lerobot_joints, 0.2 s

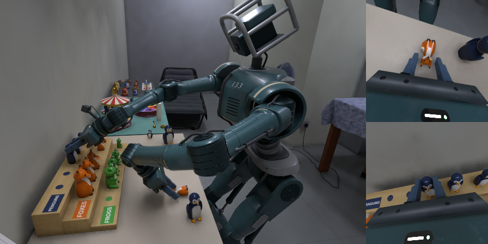R joints 84 -6 -94 45 -146 55 73, 728 49 147, 84 0 -54, 0 -100 0, 29. L joints 84 36 -108 87 -61 93 -130, 363 180 22, -64 -4 -76, -6 100 0, 43. Torso joints 321. Base. Camera 442 837 558, -15 -91 -38, -99 15 3
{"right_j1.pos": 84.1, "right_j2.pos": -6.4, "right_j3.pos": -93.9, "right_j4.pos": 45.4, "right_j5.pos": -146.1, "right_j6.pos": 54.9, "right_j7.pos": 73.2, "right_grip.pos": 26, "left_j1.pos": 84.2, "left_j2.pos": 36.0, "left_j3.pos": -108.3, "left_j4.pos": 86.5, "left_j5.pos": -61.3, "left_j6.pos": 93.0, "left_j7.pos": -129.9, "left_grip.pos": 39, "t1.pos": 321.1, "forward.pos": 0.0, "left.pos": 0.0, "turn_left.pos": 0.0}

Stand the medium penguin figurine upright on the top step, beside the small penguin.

{"right_j1.pos": 84.0, "right_j2.pos": -6.6, "right_j3.pos": -94.5, "right_j4.pos": 44.9, "right_j5.pos": -145.9, "right_j6.pos": 54.4, "right_j7.pos": 73.4, "right_grip.pos": 42, "left_j1.pos": 83.7, "left_j2.pos": 35.5, "left_j3.pos": -108.4, "left_j4.pos": 85.9, "left_j5.pos": -61.7, "left_j6.pos": 92.9, "left_j7.pos": -130.6, "left_grip.pos": 18, "t1.pos": 320.7, "forward.pos": 0.1, "left.pos": 0.0, "turn_left.pos": 0.0}
